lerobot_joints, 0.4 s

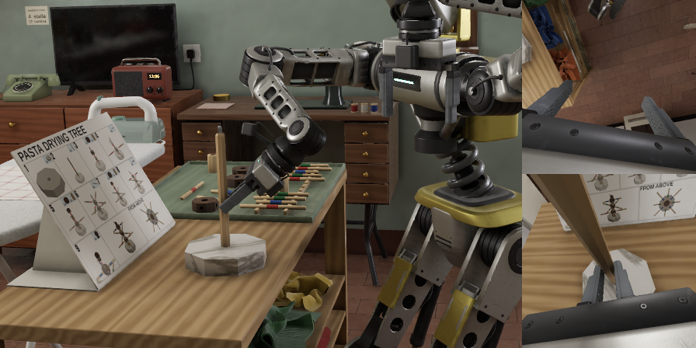R joints 96 1 -111 92 -128 95 123, 512 -12 921, 68 -35 -64, -46 -89 0, 17. L joints 5 117 23 115 -53 101 -122, 300 345 1135, 0 0 -100, -42 91 0, 110. Torso joints 379. Base. Camera 1075 1549 1391, -37 -90 -24, -92 39 -4
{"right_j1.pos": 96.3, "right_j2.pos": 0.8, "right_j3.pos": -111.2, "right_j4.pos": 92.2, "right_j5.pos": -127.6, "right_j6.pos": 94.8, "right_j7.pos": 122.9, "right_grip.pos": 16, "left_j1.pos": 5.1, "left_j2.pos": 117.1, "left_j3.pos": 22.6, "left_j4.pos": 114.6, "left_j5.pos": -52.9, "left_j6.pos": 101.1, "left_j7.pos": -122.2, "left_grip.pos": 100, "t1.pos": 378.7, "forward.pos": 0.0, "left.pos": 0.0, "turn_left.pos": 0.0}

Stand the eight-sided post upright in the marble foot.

{"right_j1.pos": 95.4, "right_j2.pos": 0.6, "right_j3.pos": -111.8, "right_j4.pos": 91.8, "right_j5.pos": -128.4, "right_j6.pos": 94.1, "right_j7.pos": 123.6, "right_grip.pos": 0, "left_j1.pos": 5.1, "left_j2.pos": 117.1, "left_j3.pos": 22.6, "left_j4.pos": 114.6, "left_j5.pos": -52.9, "left_j6.pos": 101.1, "left_j7.pos": -122.2, "left_grip.pos": 100, "t1.pos": 378.7, "forward.pos": 0.0, "left.pos": 0.1, "turn_left.pos": 0.0}
